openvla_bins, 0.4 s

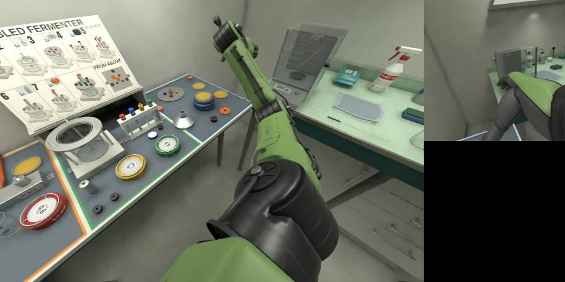R 115 -384 658, -12 -7 99, 94 -33 9, 96, tips 15 -23 118, 21 116 118, 4 116 119, -13 117 115. Base. Camera 517, 0 -66 -75

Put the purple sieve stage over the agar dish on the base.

128 128 128 128 128 128 255 128 128 128 128 128 128 128 128 128 128 128 128 125 128 130
